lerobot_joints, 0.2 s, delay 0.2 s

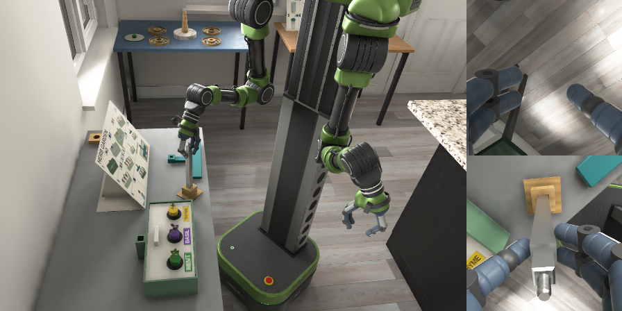R joints 1 -21 133 9 -74 166, 380 -208 1013, -1 -1 -100, -97 -24 1, 18, tips 0 -18 146, 12 17 146, -12 16 147. L joints 39 -7 138 -36 -106 -137, 281 465 1102, -1 -1 -100, -18 98 0, 38, tips 0 29 145, 12 -27 146, -12 -27 146. Torso joints 763. Base. Camera 1056 655 1916, -56 -52 -64, -72 70 6
{"right_j1.pos": 0.8, "right_j2.pos": -21.1, "right_j3.pos": 133.4, "right_j4.pos": 9.3, "right_j5.pos": -73.7, "right_j6.pos": 165.8, "right_grip.pos": 14, "right_thumb_x.pos": 0.0, "right_thumb_y.pos": -18.2, "right_thumb_z.pos": 145.7, "right_index_x.pos": 11.5, "right_index_y.pos": 17.1, "right_index_z.pos": 146.5, "right_middle_x.pos": -11.5, "right_middle_y.pos": 15.9, "right_middle_z.pos": 147.1, "left_j1.pos": 39.4, "left_j2.pos": -6.7, "left_j3.pos": 138.0, "left_j4.pos": -35.6, "left_j5.pos": -105.9, "left_j6.pos": -137.3, "left_grip.pos": 30, "left_thumb_x.pos": 0.0, "left_thumb_y.pos": 28.6, "left_thumb_z.pos": 144.9, "left_index_x.pos": 11.5, "left_index_y.pos": -26.8, "left_index_z.pos": 146.1, "left_middle_x.pos": -11.5, "left_middle_y.pos": -27.0, "left_middle_z.pos": 146.2, "t1.pos": 763.5, "forward.pos": 0.0, "left.pos": 0.0, "turn_left.pos": 0.0}

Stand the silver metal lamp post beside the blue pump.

{"right_j1.pos": 1.7, "right_j2.pos": -17.4, "right_j3.pos": 139.2, "right_j4.pos": 10.7, "right_j5.pos": -83.0, "right_j6.pos": 165.3, "right_grip.pos": 0, "right_thumb_x.pos": 0.0, "right_thumb_y.pos": -3.0, "right_thumb_z.pos": 139.5, "right_index_x.pos": 11.5, "right_index_y.pos": 8.0, "right_index_z.pos": 143.1, "right_middle_x.pos": -11.5, "right_middle_y.pos": 3.8, "right_middle_z.pos": 142.3, "left_j1.pos": 39.4, "left_j2.pos": -6.7, "left_j3.pos": 137.9, "left_j4.pos": -35.6, "left_j5.pos": -105.9, "left_j6.pos": -137.3, "left_grip.pos": 30, "left_thumb_x.pos": 0.0, "left_thumb_y.pos": 28.8, "left_thumb_z.pos": 144.9, "left_index_x.pos": 11.5, "left_index_y.pos": -26.5, "left_index_z.pos": 146.0, "left_middle_x.pos": -11.5, "left_middle_y.pos": -27.1, "left_middle_z.pos": 146.2, "t1.pos": 763.5, "forward.pos": 0.0, "left.pos": 0.0, "turn_left.pos": 0.0}
